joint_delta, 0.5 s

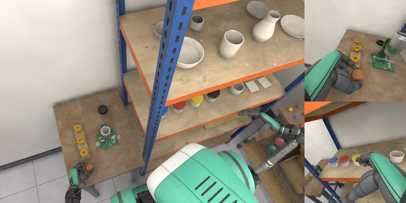R joints -3 29 85 125 -67 115 -149, 209 -406 1136, 18 81 -56, 98 -14 12, 96, tips 15 -12 123, 21 106 124, 4 106 125, -13 107 122, -28 104 102. L joints -45 25 35 131 75 -42 20, 337 320 864, 30 -66 -68, -91 -41 0, 17, tips 15 -25 124, 15 -70 125, 6 -43 65, -10 -41 58, -21 -40 53. Torso joints 265. Camera 29 196 2058, 41 -24 -88, -36 -93 8

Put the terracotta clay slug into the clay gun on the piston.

Rt500500500i500500500r500500500 L621648517522496397664486t500489497i501512497m500499497r500500499l500499499
